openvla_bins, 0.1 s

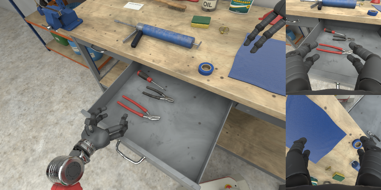R 415 -174 491, 12 56 82, -97 22 -1, 126, tips 18 -74 147, 18 74 147, -18 74 147, -18 -74 147. L -109 82 593, 41 -50 76, 91 27 -32, 75, tips 19 45 146, 18 -46 146, -18 -45 146, -18 46 146. Camera 690, -12 -55 -83

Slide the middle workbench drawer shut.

128 128 128 128 128 128 255 128 128 128 128 128 128 128 128 128 128 128 128 112 137 126 127 124 124 153 128 128 128 128 128 128 128 128 128 128 128 128
